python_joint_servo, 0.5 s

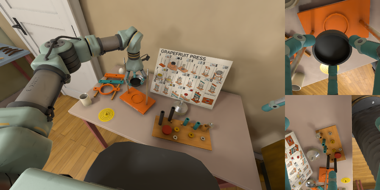R joints 125 73 -93 121 -121 144 46, 334 -370 340, 0 0 -100, -64 77 0, 142, tips 0 -82 147, 71 41 147, -71 41 147. L joints 94 25 -95 72 -119 107 -87, 599 157 168, 0 -1 -100, -18 -98 1, 63, tips 0 38 146, 34 -20 146, -35 -19 146. Torso joints 325. Base. Camera 104 14 599, 67 14 -73, 20 -98 0
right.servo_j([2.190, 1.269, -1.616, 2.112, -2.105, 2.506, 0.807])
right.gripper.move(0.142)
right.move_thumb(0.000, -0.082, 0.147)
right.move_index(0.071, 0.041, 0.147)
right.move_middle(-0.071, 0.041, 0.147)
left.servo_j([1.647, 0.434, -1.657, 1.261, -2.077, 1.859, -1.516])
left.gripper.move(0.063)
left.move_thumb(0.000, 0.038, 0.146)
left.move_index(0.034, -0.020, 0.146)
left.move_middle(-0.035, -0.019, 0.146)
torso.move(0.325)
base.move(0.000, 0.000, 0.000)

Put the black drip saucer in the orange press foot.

right.servo_j([2.194, 1.268, -1.617, 2.109, -2.106, 2.510, 0.802])
left.servo_j([1.465, 0.435, -1.634, 1.296, -2.161, 1.717, -1.405])
left.gripper.move(0.048)
left.move_thumb(0.000, 0.028, 0.144)
left.move_index(0.020, -0.012, 0.142)
left.move_middle(-0.019, -0.010, 0.142)
torso.move(0.324)
